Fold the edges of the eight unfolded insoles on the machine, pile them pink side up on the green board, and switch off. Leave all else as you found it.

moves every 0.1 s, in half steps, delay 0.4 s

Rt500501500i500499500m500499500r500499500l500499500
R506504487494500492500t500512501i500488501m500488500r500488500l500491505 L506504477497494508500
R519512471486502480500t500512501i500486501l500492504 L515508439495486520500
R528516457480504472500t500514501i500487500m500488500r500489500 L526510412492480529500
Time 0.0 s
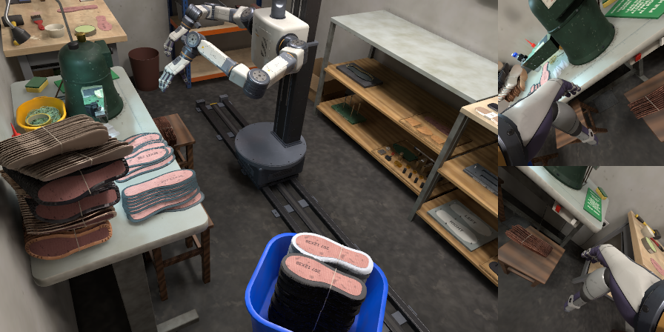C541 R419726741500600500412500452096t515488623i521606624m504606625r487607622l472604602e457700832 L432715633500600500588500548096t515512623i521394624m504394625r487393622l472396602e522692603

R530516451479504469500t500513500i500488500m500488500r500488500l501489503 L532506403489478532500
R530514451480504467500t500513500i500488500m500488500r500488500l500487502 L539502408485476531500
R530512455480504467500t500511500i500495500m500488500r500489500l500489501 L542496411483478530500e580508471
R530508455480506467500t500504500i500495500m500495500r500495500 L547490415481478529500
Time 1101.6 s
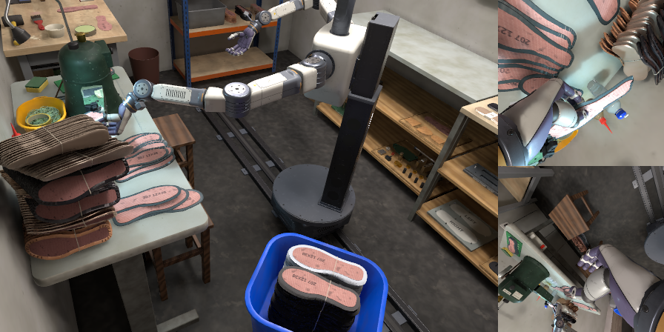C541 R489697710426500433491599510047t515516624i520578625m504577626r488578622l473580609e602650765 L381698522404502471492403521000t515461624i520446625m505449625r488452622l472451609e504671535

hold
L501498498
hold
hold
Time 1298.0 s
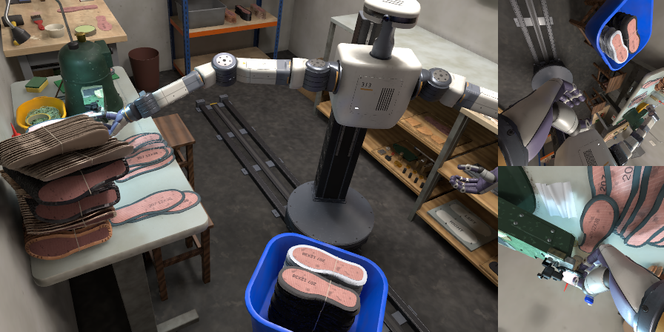C541 R374700533401485493485599495000t516536624i521550625m505551624r488547622l472549609e490666580 L686696481409496542510401512040t515480624i521426625m504426625r488425621l472423609e766675540

hold
hold
hold
hold
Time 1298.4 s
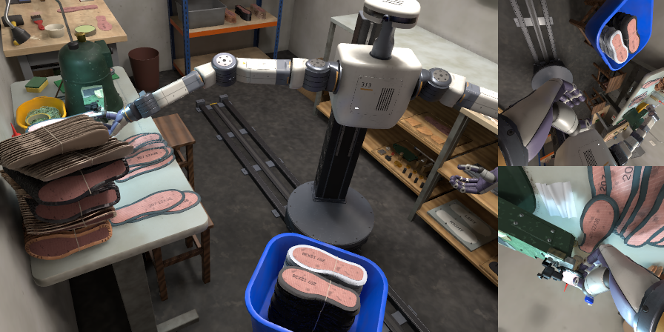C541 R374700533401485493485599495000t516535624i521550625m505551624r488547622l472549609e490666580 L686696481409496542510401512040t515480624i521426625m504426625r488425621l472423609e766675540

hold
hold
hold
hold
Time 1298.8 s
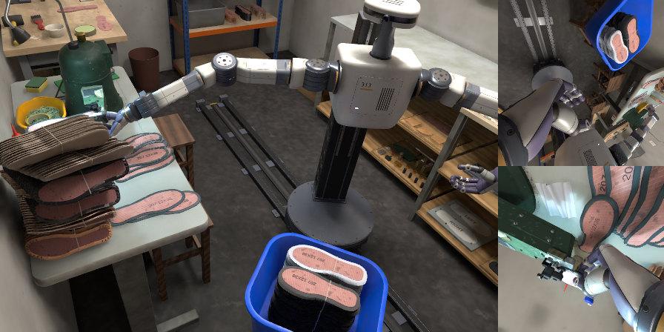C541 R374700533401485493485599495000t516536624i521550625m505551624r488547622l472549609e490666580 L686696481409496542510401512040t515480624i521426625m504426625r488425621l472423609e766675540

hold
Rt502514496m500499500
hold
hold
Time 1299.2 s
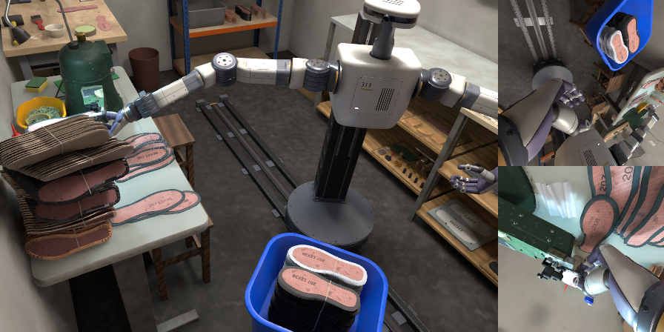C541 R374700533401485493485599495000t516536624i521550625m505551624r488547622l472549609e490666580 L686696481409496542510401512040t515480624i521426625m504426625r488425621l472423609e766675540

hold
hold
hold
R500500500500502500500
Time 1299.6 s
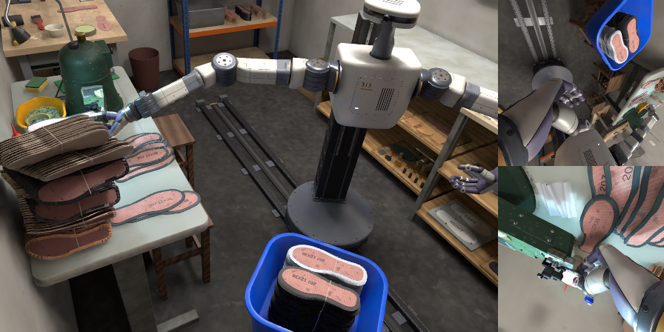C541 R374700533401485493485599495000t516536624i521550625m505552624r488547622l472549609e490666580 L686696481409496542510401512040t515480624i521426625m504426625r488425621l472423609e766675540

hold
R502502501499500497500
R504502501501502498500m500497498
R506500500500506500500
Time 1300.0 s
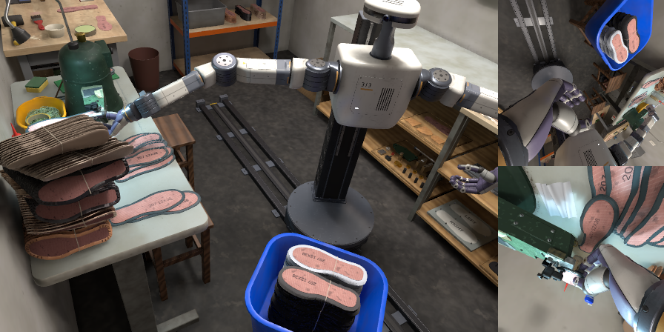C541 R374700533401485493485599495000t516536624i521550625m504552625r488547622l472549609e490666580 L686696481409496542510401512040t515480624i521426625m504426625r488425621l472423609e766675540

R508500496500506500500
R500502500500500500500
R496500501
Rt501514495m500498500
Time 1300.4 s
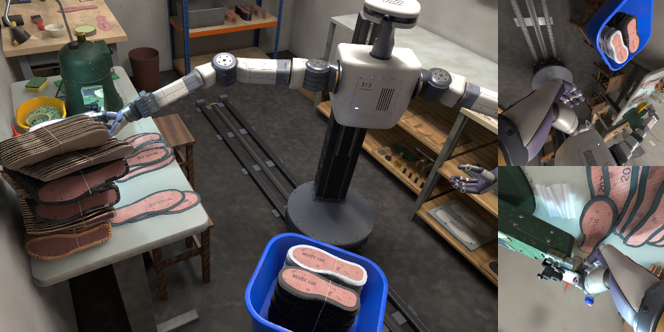C541 R375700534401486495486599496000t516536624i521550625m504552624r488547622l472549609e490666580 L686696481409496542510401512040t515480624i521426625m504426625r488425621l472423609e766675540

L498500499
R498502499
hold
hold
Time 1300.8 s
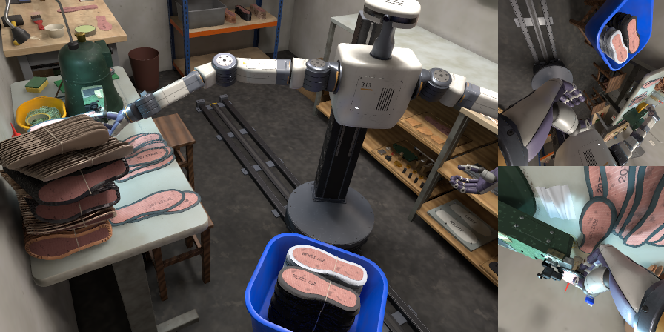C541 R375700534401485496486599495000t516536624i521550625m504552624r488547622l472549609e490666580 L686696481409496542510401512040t515480624i521426625m504426625r488425621l472423609e766675540

hold
hold
hold
hold
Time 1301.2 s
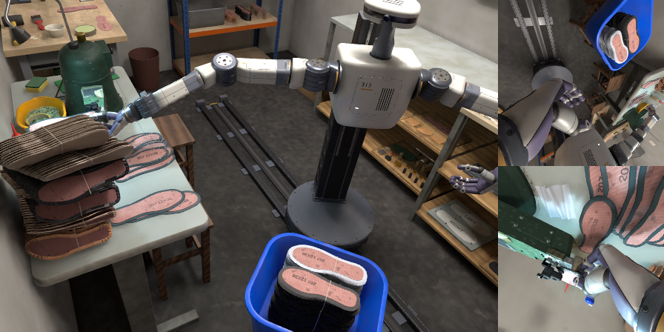C541 R375700533401485496485599495000t515536624i521550625m504551624r488547622l472549609e490666579 L686696481409496542510401512040t515480624i521426625m504426625r488425621l472423609e766675540

hold
hold
hold
hold
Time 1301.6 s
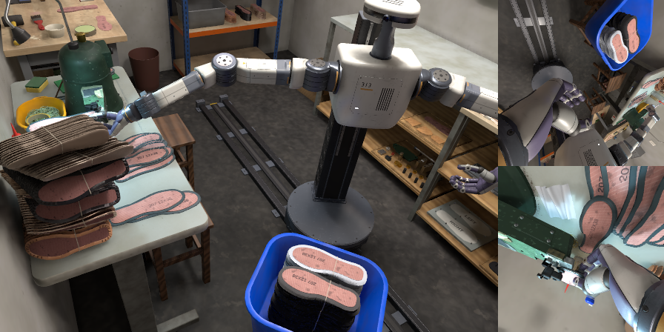C541 R375700533401485496486599495000t515536624i521550625m504552625r488547622l472549609e490666579 L686696481409496542510401512040t515480624i521426625m504426625r488425621l472423609e766675540

hold
hold
hold
hold
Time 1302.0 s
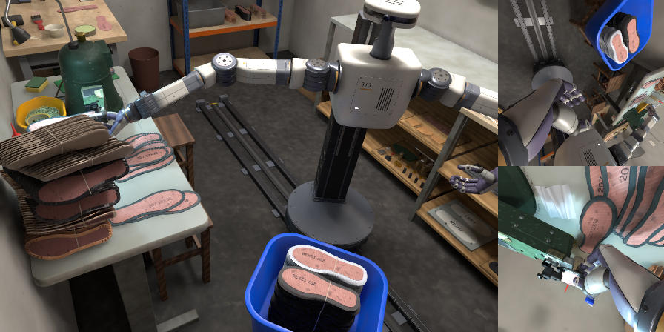C541 R375700533401485496486599495000t515536624i521550625m504552625r488547622l472549609e490666579 L686696481409496542510401512040t515480624i521426625m504426625r488425621l472423609e766675540

hold
hold
hold
hold
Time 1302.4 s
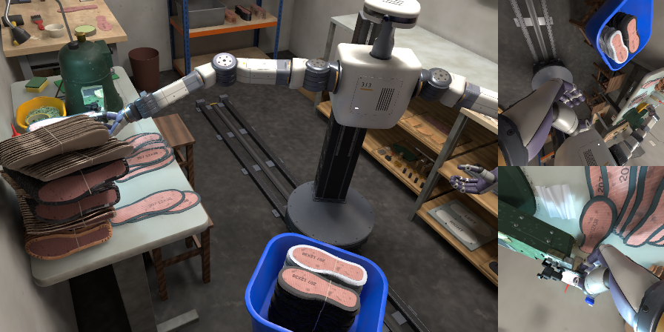C541 R375700533401485495486599495000t515536624i521550625m504552625r488547622l472549609e490666579 L686696481409496542510401512040t515480624i521426625m504426625r488425621l472423609e766675540

hold
hold
hold
hold
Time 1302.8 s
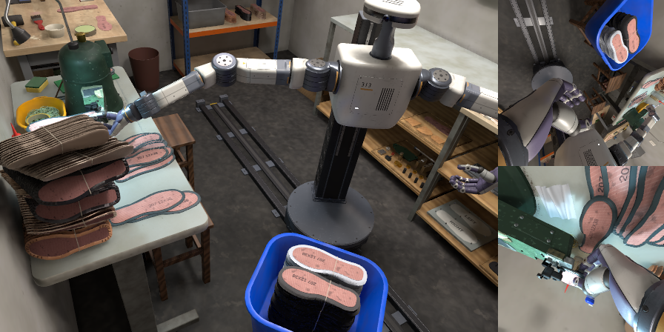C541 R375700533401485495485599495000t515536624i521550625m504552625r488547622l472549609e490666579 L686696481409496542510401512040t515480624i521426625m504426625r488425621l472423609e766675540

hold
hold
hold
hold
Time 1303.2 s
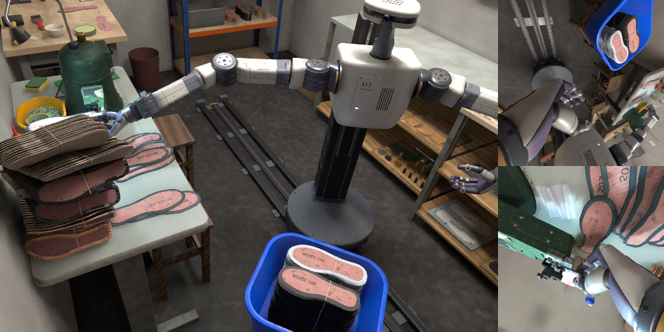C541 R375700534401485496486599495000t515536624i521550625m504552625r488547622l472549609e490666579 L686696481409496542510401512040t515480624i521426625m504426625r488425621l472423609e766675540

hold
hold
R500500500
R502498501
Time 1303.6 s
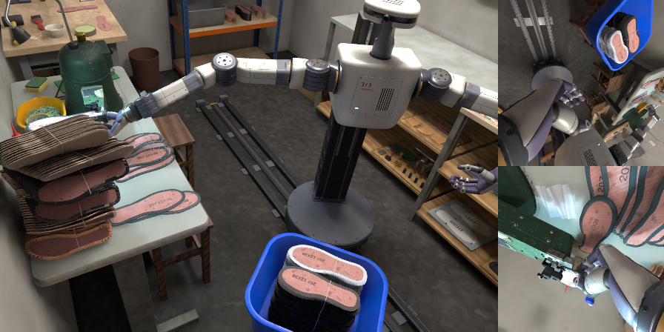C541 R375700534401485496486599495000t515536624i521550625m504552625r488547622l472549609e490666579 L686696481409496542510401512040t515480624i521426625m504426625r488425621l472423609e766675540

R504498499500502500500t503514496i499494498m500497498
R508498501
R512500502500502500500
R514502503500502500500
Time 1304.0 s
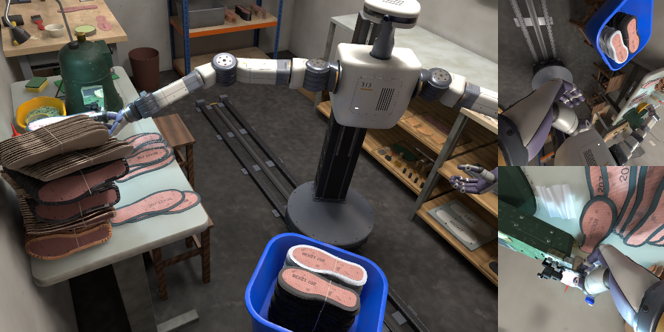C541 R375700533401485495486599495000t515536624i521550625m504552625r488547622l472549609e490666580 L686696481409496542510401512040t515480624i521426625m504426625r488425621l472423609e766675540

R512502502500502500500
R511502504
R511500506
R513502506
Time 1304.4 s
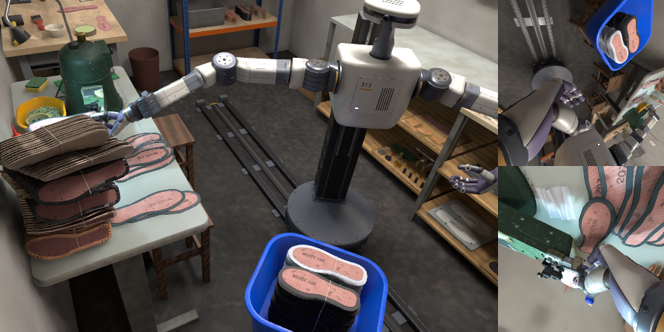C541 R376700534401486497486599496000t516537624i521551626m504552624r488547622l472549609e491666581 L686696481409496542510401511040t515480624i521426625m504426625r488425621l472423609e766675540

R511502504
R511502504500508500500
R509500503500520500500
R508502501500528500500
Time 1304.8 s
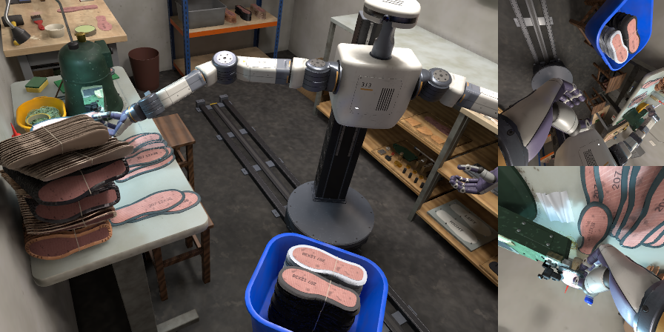C541 R379700534401486497486599496000t516536625i521551626m504552624r488547622l472549609e491666584 L686696481409496542510401511040t515480624i521426625m504426625r488425621l472423609e766675540

R505502498500532500500
R508502496500532500500
R510502495500530500500
R510502497500520500500
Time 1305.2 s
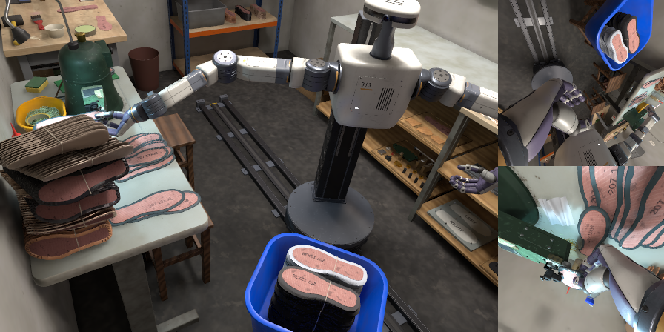C541 R381700536401486503486599497000t516536625i521551626m504552624r488547622l472549609e491666584 L686696481409496542510401512040t515480624i521426625m504426625r488425621l472423609e766675540

R507502498
Rt501514495
hold
hold
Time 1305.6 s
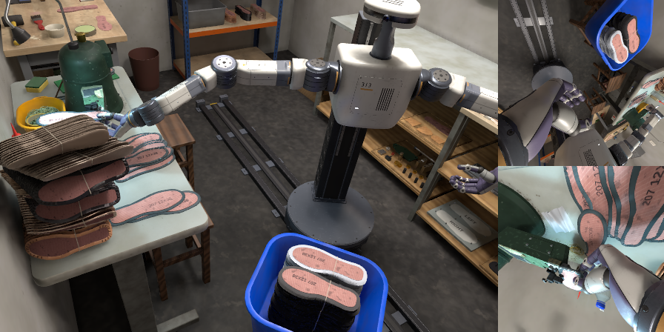C541 R382700536404486524485599500000t516536625i521550626m504552624r488547622l472549609e490666574 L686696481409496542510401511040t515480624i521426625m504426625r488425621l472423609e766675540

Rm500498499
hold
R497502501
hold
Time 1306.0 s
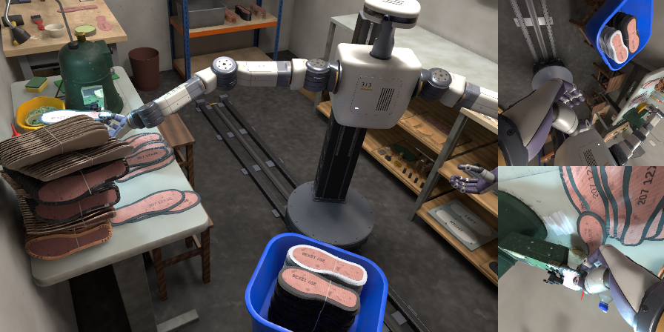C541 R383700536405486527485599500000t515536625i521550625m504552624r488547622l472549609e491667572 L686696481409496542510401512040t515480624i521426625m504426625r488425621l472423609e766675540

hold
hold
hold
hold
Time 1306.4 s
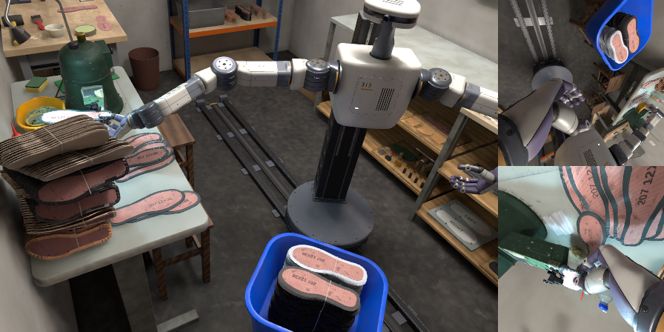C541 R383700536405486527485599500000t515536624i521550626m504552624r488547622l472549609e491667572 L686696481409496542510401512040t515480624i521426625m504426625r488425621l472423609e766675540

hold
L498500499
hold
hold
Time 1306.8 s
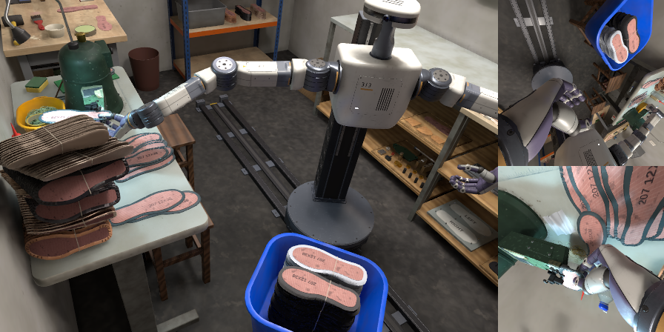C541 R383700536405486527485599500000t515536625i521550625m504551624r488547622l472549609e491667572 L686696481409496542510401512040t515480624i521426625m504426625r488425621l472423609e766675540

hold
hold
hold
hold
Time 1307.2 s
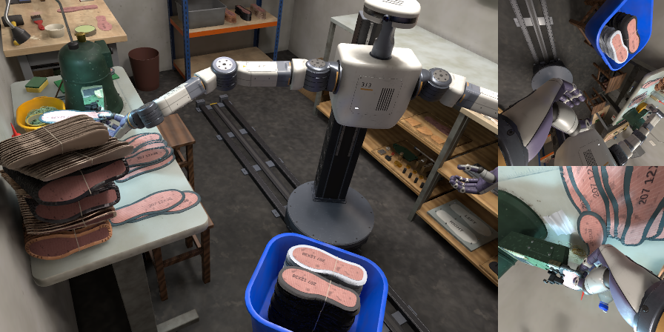C541 R383700536405486527485599500000t515536624i521550626m504552624r488547622l472549609e491667572 L686696481409496542510401512040t515480624i521426625m504426625r488425621l472423609e766675540

hold
hold
Rm500498500
hold
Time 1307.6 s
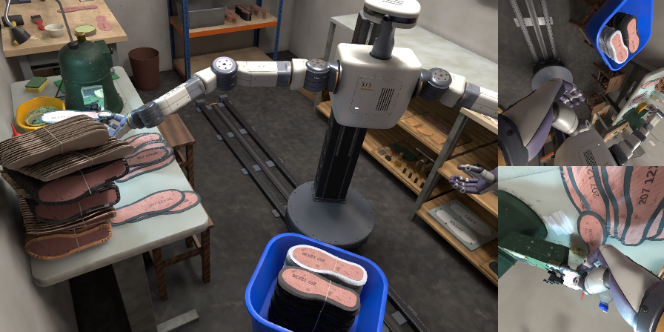C541 R383700536405486527485599500000t515536624i521550626m504552624r488547622l472549609e491667572 L686696481409496542510401512040t515480624i521426625m504426625r488425621l472423609e766675540

hold
hold
R508502503500504500500
R518502504499506502500
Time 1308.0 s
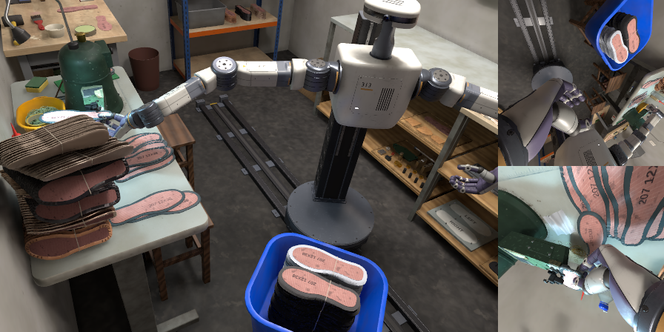C541 R383700536405486527485599500000t515536624i521550626m504552625r488547622l472549609e491667572 L686696481409496542510401512040t515480624i521426625m504426625r488425621l472423609e766675540

R523502508499502502500
R528504510500496500500
R527502514500492500500
R527502514500492500500t503515495
